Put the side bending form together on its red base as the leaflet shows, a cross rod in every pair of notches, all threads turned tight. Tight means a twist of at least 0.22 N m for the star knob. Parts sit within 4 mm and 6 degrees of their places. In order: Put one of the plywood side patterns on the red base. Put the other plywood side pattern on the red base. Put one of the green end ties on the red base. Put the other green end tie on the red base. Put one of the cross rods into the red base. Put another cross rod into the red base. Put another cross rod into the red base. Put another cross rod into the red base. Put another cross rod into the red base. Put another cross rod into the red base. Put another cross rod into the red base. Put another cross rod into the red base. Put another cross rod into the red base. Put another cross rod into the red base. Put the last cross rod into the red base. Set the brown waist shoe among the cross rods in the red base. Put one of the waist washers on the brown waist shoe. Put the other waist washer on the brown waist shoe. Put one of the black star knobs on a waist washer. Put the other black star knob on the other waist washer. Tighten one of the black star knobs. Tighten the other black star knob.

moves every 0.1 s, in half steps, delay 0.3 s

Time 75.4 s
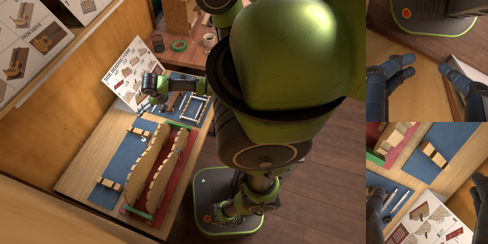C556 R439716415459591501420464453126t500425645i512574647m488574647e534658400 L532797292500600500600500504034t500526646i512475647m488475647e539658291

R505532563508466461500
R505532563505466461500
R504532564503464462500
R506536570502460469500
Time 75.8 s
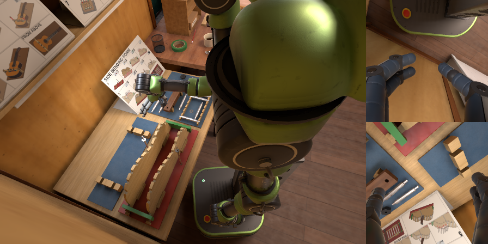C556 R440722425478598501425484436126t500425645i512574647m488574647e524660400 L532797292500600500600500504034t500526646i512475647m488475647e539658291

R509540575501456477500
R512544581502452485500
R513546586503450492500
R513546586503450497500
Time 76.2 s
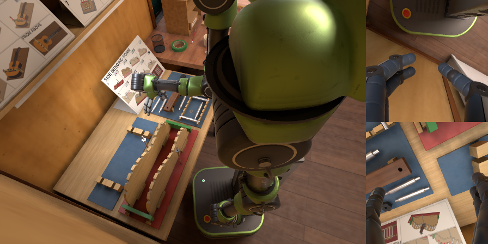C556 R441728435496600499438497421126t500425645i512574647m488574647e516660401 L532797292500600500600500504034t500526646i512475647m488475647e539658291

R513542580503452500500
R511534566503462500500
R509524549503472500500
R504514529
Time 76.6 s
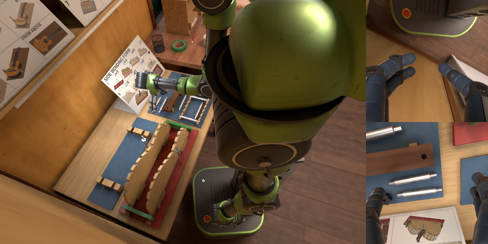C556 R443735449500600499462499408126t500425645i512574647m488574647e514660402 L532797292500600500600500504034t500526646i512475647m488475647e539658291

R502506514501492501500
R501502504501496501500
hold
hold
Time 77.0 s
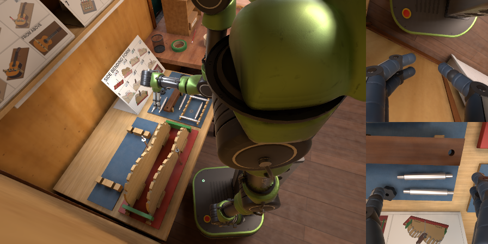C556 R444738455501600500473500404126t500425645i512574647m488574647e514660402 L532797292500600500600500504034t500526646i512475647m488475647e539658291

hold
hold
hold
R500500497
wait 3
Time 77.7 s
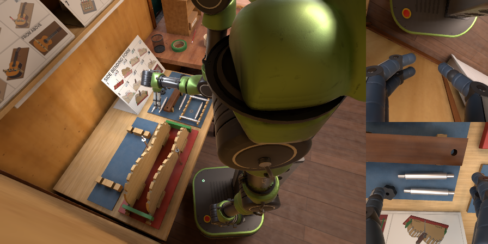C556 R444738455500600500474500403126t500425645i512574647m488574647e515660402 L532797292500600500600500504034t500526646i512475647m488475647e539658291

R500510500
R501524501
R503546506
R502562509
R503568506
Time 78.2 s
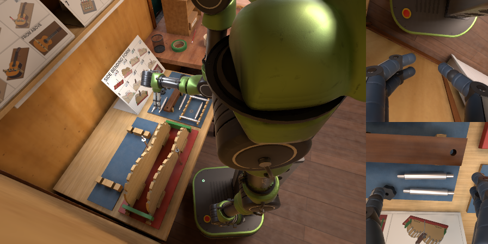C556 R444739455500600500474500403126t500425645i512574647m488574647e514660402 L532797292500600500600500504034t500526646i512475647m488475647e539658291

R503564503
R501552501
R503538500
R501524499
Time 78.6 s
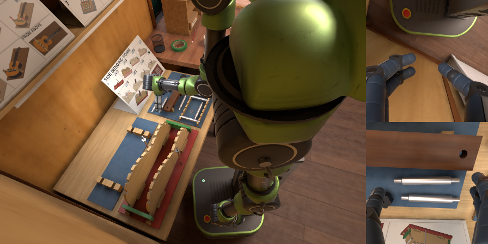C556 R444749456500600500474500403126t500425645i512574647m488574647e510660404 L532797292500600500600500504034t500526646i512475647m488475647e539658291

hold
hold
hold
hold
